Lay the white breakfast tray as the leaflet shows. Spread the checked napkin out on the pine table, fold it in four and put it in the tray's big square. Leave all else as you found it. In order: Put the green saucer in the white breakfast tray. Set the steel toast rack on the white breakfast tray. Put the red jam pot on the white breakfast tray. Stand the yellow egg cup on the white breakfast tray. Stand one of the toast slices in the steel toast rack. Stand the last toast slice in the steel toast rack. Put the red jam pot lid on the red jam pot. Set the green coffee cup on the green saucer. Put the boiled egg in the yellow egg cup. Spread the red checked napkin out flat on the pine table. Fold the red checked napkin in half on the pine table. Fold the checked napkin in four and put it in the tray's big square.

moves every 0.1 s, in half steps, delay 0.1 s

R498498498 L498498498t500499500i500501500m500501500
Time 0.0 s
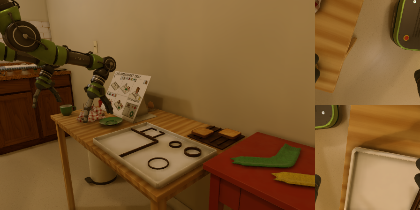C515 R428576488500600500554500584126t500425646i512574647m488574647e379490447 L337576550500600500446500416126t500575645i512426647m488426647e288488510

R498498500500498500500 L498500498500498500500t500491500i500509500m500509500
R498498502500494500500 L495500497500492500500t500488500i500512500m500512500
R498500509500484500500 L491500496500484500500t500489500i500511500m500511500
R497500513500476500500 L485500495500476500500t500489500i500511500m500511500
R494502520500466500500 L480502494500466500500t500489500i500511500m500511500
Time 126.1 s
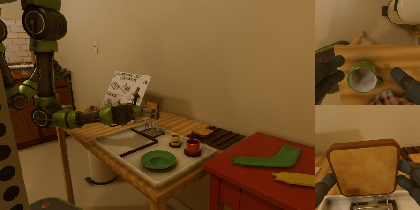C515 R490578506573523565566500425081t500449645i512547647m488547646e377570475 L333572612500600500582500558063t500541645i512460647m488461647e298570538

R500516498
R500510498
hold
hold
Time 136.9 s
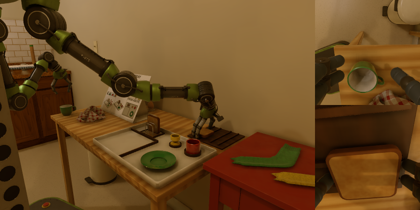C515 R553603498484597518425500434090t500446645i512554647m488553646e463537474 L334572612500600500582500558063t500541645i512460647m488461647e298570538

Rt500505500i500502500m500495500
Rt500501500i500499500m500499500
Rt500504500i500497500m500496500
hold
Rt500505500i500497500m500495500
Ri500497500
Ri500497500m500494500
hold
R498490498
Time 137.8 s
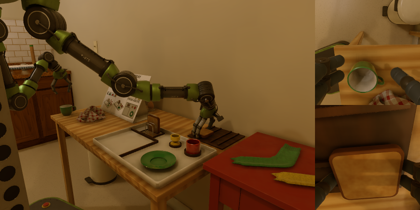C515 R553603498484597518425500434082t500451645i512551647m488550646e463537474 L334572612500600500582500558063t500541645i512460647m488461647e298570538

R496482499500500498500
R488468500497496496500
R476456501495492495500
R458442504492486489500
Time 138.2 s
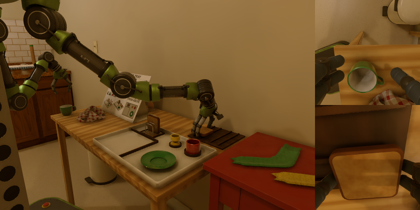C515 R552600498484597517426500433082t500451645i512551647m488549646e462538474 L334572612500600500582500558063t500541645i512460647m488461647e298570538

R440434504487480484500
R424430505483474479500
R411430506481470477500
R405434507478466474500
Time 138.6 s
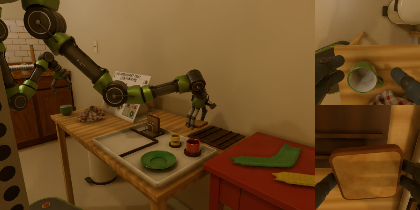C515 R543590499492599509434501425082t500451645i512551647m488549646e453547475 L334572612500600500582500558063t500541645i512460647m488461647e298570538

R405440507478464474500
R407446507480464471500
R411450506482464471500
R415454505484466471500
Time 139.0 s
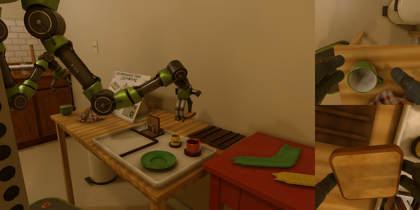C515 R529581500507600497449501414082t500451645i512551647m488549646e439557477 L334572612500600500582500558063t500541645i512460647m488461647e298570538

R417456505485464468500
R421460504487464468500
R423464503489464467500
R427468503491466467500
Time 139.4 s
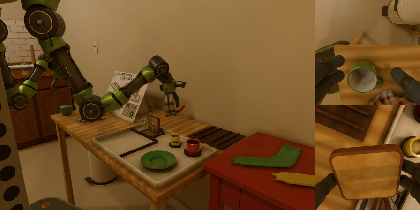C515 R517574501526596492467501406082t500451645i512551647m488549646e426564477 L334572612500600500582500558063t500541645i512460647m488461647e298570538

R431472502491466467500
R435474501493466467500
R439478500495464466500
R441480502497464466500
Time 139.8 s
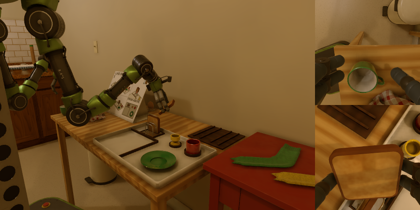C515 R507570502544589494486500401082t500451645i512551647m488549646e412569476 L333572612500600500582500558063t500541645i512460647m488461647e298570538

R445484499499464465500
R449486500501466465500
R453490499503466465500
R455494499505466464500
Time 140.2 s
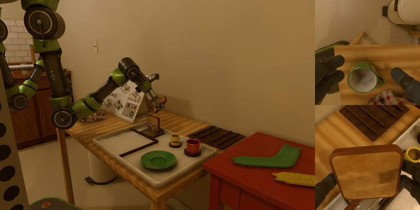C515 R499567502561579504506500400082t500451645i512551647m488549646e397571473 L333572612500600500582500558063t500541645i512460647m488461647e298570538

R459496498507464466500
R463500497507464466500
R467502497509464465500
R471506498512466467500
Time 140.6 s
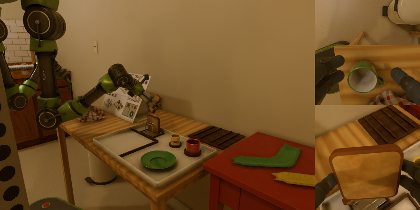C515 R493566503572566519526500403082t500451645i512551647m488549646e383571471 L333572612500600500582500558063t500541645i512460647m488461647e298570538

R473510497514466467500
R477514497514466469500
R481518496516464468500
R485522495518464468500
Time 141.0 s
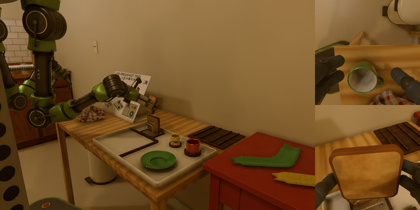C515 R489568503578551538544500410082t500451645i512551647m488549646e373570473 L333572612500600500582500558063t500541645i512460647m488461647e298570538

R489526494520466469500
R491532496519470472500
R493536495516472476500
R495540497512478481500
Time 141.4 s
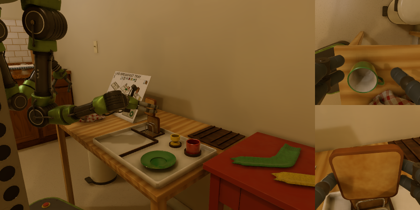C515 R487572503576533556559500420082t500451645i512551647m488549646e372569476 L333572612500600500582500558063t500541645i512460647m488461647e298570538

R497538496510484488500
R498534498
R498524498
R498514498
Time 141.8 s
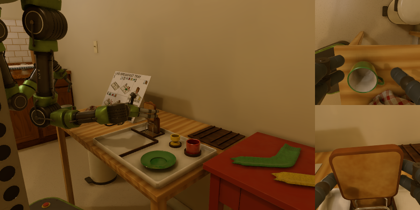C515 R486578503573525564566500425082t500451645i512551647m488549646e374570476 L333572612500600500582500558063t500541645i512460647m488461647e298570538

R500506498
hold
hold
hold
hold
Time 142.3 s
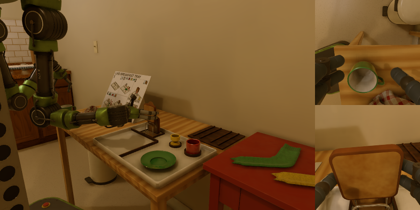C515 R486579503572525564566500425082t500451645i512551647m488549646e374570476 L333572612500600500582500558063t500541645i512460647m488461647e298570538

hold
R498502500500500498500
R500504500
R500512502500502498500
R500516502500502498500
R498524502
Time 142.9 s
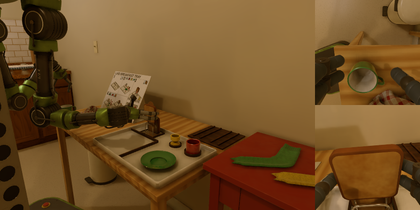C515 R487580503573524564566499425082t500451645i512551647m488549646e374570476 L333572612500600500582500558063t500541645i512460647m488461647e298570538

R498528500
R498534498
R498540498
R500544498
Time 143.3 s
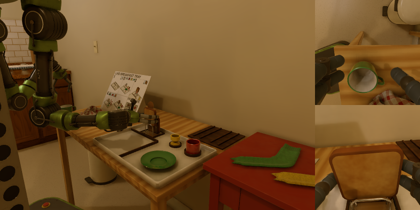C515 R486584504573524564566499425082t500451645i512551647m488549646e374570476 L333572612500600500582500558063t500541645i512460647m488461647e298570538

R500546498
R500542498
R498536498
R498526498
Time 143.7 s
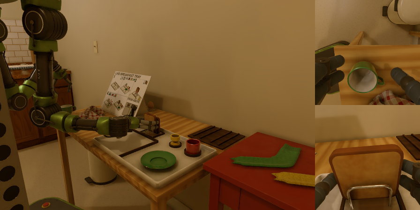C515 R487592504573524564566499425082t500451645i512551647m488549646e374570476 L333572612500600500582500558063t500541645i512460647m488461647e298570538

hold
R500506498
hold
hold
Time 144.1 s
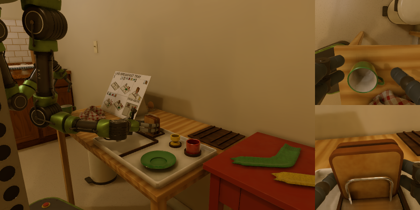C515 R486595504573524564566499425082t500451645i512551647m488549646e374570476 L333572612500600500582500558063t500541645i512460647m488461647e298570538

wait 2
Rt500503500m500496500
Rt500501500m500499500
Rt500499500i500501500m500501500
Rt500498500i500503500m500502500
Rt500496500i500504500m500503500
Rt500495500i500505500m500504500
Rt500488500i500510500m500510500
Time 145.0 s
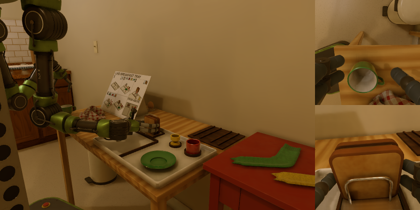C515 R486595503573524564566499425087t500448645i512554647m488552646e374570476 L333572612500600500582500558063t500541645i512460647m488461647e298570538

Rt500490500i500507500
Rm500506500
Rt500498500
hold
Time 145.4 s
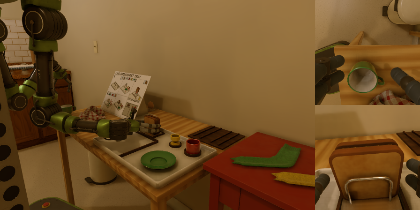C515 R486595503573524564566499425106t500438645i512561647m488561646e374570476 L333572612500600500582500558063t500541645i512460647m488461647e298570538

hold
hold
hold
R498500498
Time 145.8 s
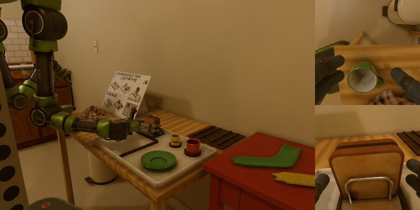C515 R486595504573524564566499425106t500438645i512561647m488561646e374570476 L333572612500600500582500558063t500541645i512460647m488461647e298570538

R493496493
R485492487
R475478479
R468462472
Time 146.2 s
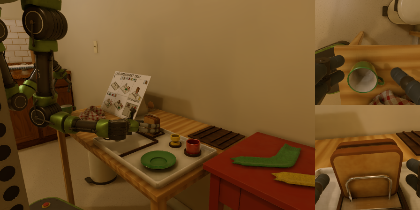C515 R485595503573524564566499425106t500438645i512561647m488561646e374570476 L333572612500600500582500558063t500541645i512460647m488461647e298570538

R463444467498502502500
R463434467495504505500
R468436474490510512500
R476446484485514517500
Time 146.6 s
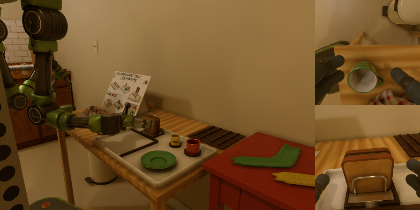C515 R480586498574526562565499424106t500438645i512561647m488561646e370569479 L333572612500600500582500558063t500541645i512460647m488461647e298570538

R485462495480518524500
R493476506477520529500
R496486511476522533500
R499488516477524535500
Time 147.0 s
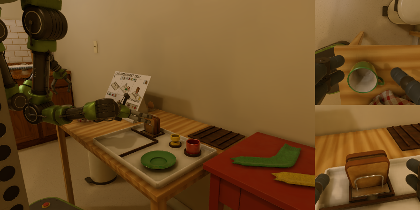C515 R477581497574543551557498418106t500438645i512561647m488561646e365567481 L333572612500600500582500558063t500541645i512460647m488461647e298570538

R502488520479524537500
R503488524479526537500
R502488528481526539500
R500488531481524539500
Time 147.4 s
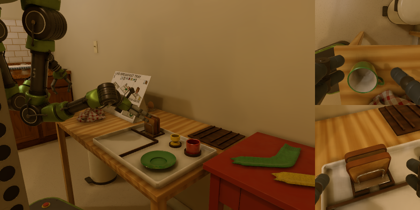C515 R478580500569563535546499411106t500438645i512561647m488561646e365568476 L333572612500600500582500558063t500541645i512460647m488461647e298570538

R503486534484524540500
R504486538486524540500
R505486544486526542500
R503484546488526541500
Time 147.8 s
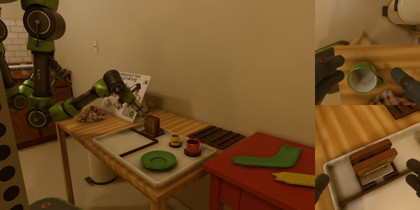C515 R478578505557580520534499406106t500438645i512561647m488561646e373570471 L333572612500600500582500558063t500541645i512460647m488461647e298570538

R502482551488524541500
R503482555490524543500
R504482558492524542500
R504482560493524544500
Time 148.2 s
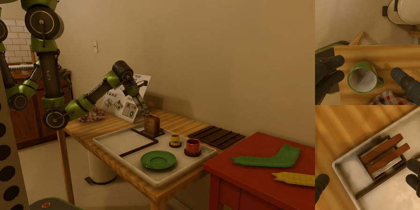C515 R479576513539592508521499402106t500438645i512561647m488561646e388571471 L333572612500600500582500558063t500541645i512460647m488461647e298570538

R505482564495524544500
R505480566495524544500
R505480564496524540500
R504482558497520535500
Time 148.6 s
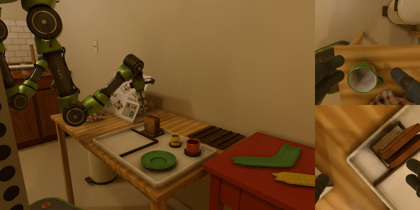C515 R479574524516599501508500400106t500438645i512561647m488561646e405570478 L333572612500600500582500558063t500541645i512460647m488461647e298570538

R503486544499516527500
R501488533500510520500
hold
hold
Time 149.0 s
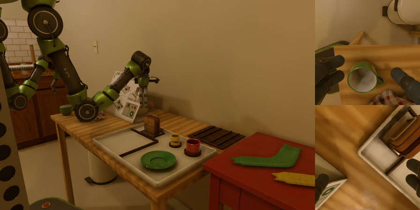C515 R480572531501600499499499400106t500438645i512561647m488561646e415567484 L333572612500600500582500558063t500541645i512460647m488461647e298570538

hold
R498498500502502500500
hold
hold
R500500498500500500500
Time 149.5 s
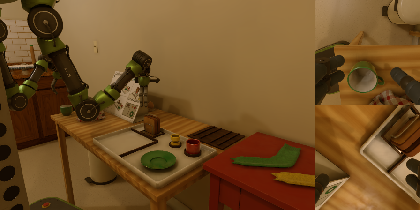C515 R480572532500600500498500400106t500438645i512561647m488561646e417567484 L333572612500600500582500558063t500541645i512460647m488461647e298570538

B500501497
B500503489
R498498498 B499506477
B499509464
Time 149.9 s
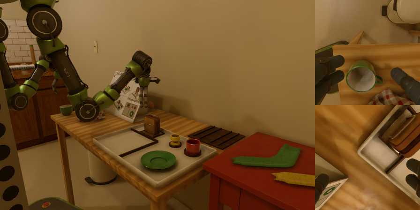C515 R480572529500600500496500400106t500438645i512561647m488561646e416567484 L336572612500600500583500556063t500541645i512460647m488461647e298570539

B498513453
B498515443
B498517434
B499519428
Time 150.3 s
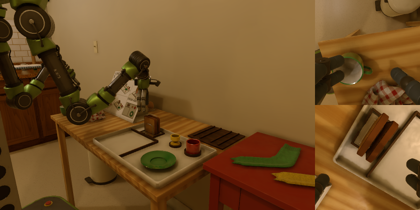C515 R480572509500600500482500402106t500438645i512561647m488561646e411567475 L349572613500600500590500544063t500541645i512460647m488461647e301570545

B499521423
B498521421
B498521420
B498521421
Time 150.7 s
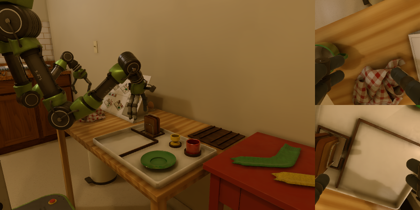C515 R475572479500600500460500408106t500438645i512561647m488561646e401567461 L371572609500600500597500523063t500541645i512460647m488461647e309570554

B499520425
B499518431
B499516439
B498514447
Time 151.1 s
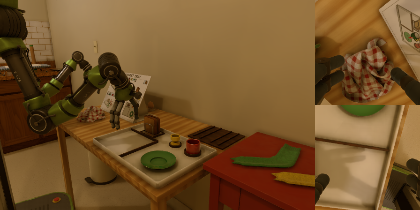C515 R464572453500600500442500419106t500438645i512561647m488561646e387567451 L390572602500600500600500501063t500541645i512460647m488461647e318570561

B499511458
B499507470
B499504483
hold
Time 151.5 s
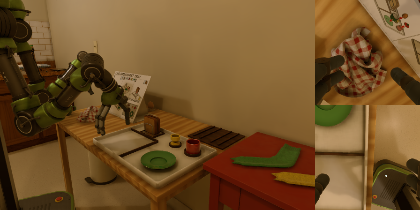C515 R457572440500600500433500426106t500438645i512561647m488561646e378567446 L399572596500600500600500490063t500541645i512460647m488461647e324570564

hold
hold
hold
L490498510t500493500i500507500m500507500
L478496521502500500500t500498500i500501500m500501500
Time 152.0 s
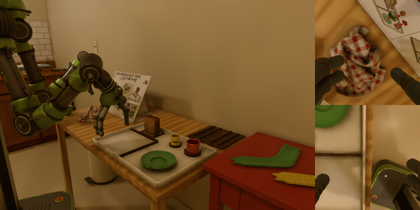C515 R456572439500600500433500426106t500438645i512561647m488561646e377567445 L399572596500600500599500490063t500541645i512460647m488461647e324570564

L461492539506500499500t500495500i500504500m500504500
L444490556508500498500t500497500i500503500m500503500
L428488576510502500500t500495500i500505500m500505500
L414486591510502500500t500495500i500505500m500505500
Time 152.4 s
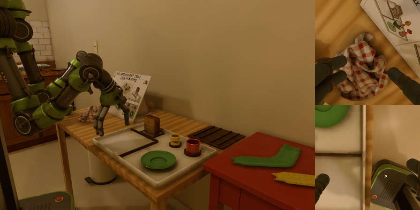C515 R456572439500600500433500426106t500438645i512561647m488561646e377567445 L395571601500600502599500490054t500536645i512465647m488465647e322570564

L410486600512506500500t500495500i500506500m500505500
L414486607512508500500t500499500i500502500m500501500
L427490613514512499500t500495499i500504499m500504499
L445494619514516499500t500499500i500502500m500501500
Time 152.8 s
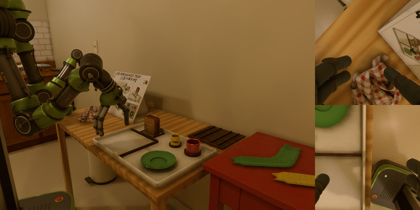C515 R456572439500600500433500426106t500438645i512561647m488561646e377567445 L382569617501600508599500487044t500531645i512470647m488469647e320570566

L470500622514522499500t500496499i500504499m500504499
L495504624514526499500t500499500i500501500m500501500
L524510620514532497500t500500501
L550514614514536497500t500501501i500499500
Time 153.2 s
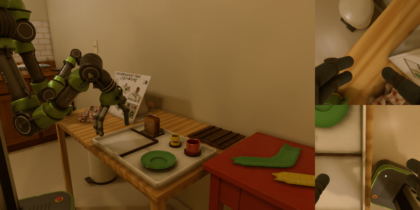C515 R456572439500600500433500426106t500438645i512561647m488561646e377567445 L376568634503599514598500479039t500528645i512473646m488472646e323569575

L568520603513540495500
L578522590511544496500
L581522577511546496500
L583520569509546494500
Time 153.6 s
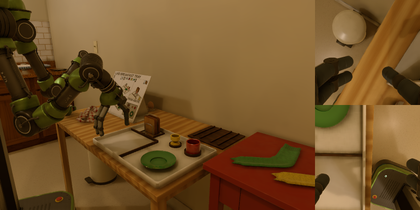C515 R456572439500600500433500426106t500438645i512561647m488561646e377567445 L386572653509598520590501457040t500529646i512472646m488472646e329565587

L582520561509546494500
L579522555509546494500
L574524550509548492500
L570524545507548493500
